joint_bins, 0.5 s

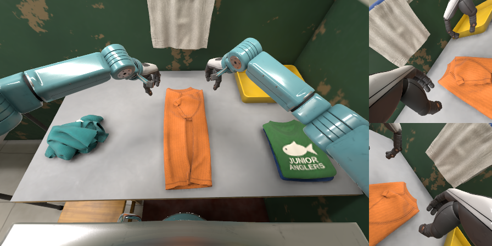R joints 61 21 -54 75 38 -63 22, 636 -114 139, 5 0 -100, 94 35 5, 37, tips 15 21 125, 21 73 125, 4 73 126. L joints 76 32 -83 86 47 -53 43, 606 124 139, 5 0 -100, -94 34 -5, 37, tips 15 -21 124, 21 -73 125, 4 -73 125. Torso joints 331. Base. Head 0 56. Camera 131 0 594, 56 0 -83, 0 -100 0

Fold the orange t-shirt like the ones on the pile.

157 90 130 57 135 134 111 98 128 128 128 128 128 128 128 128 128 143 72 137 32 162 133 81 98 128 128 128 128 128 128 128 128 128 128 128 128 128 128 128
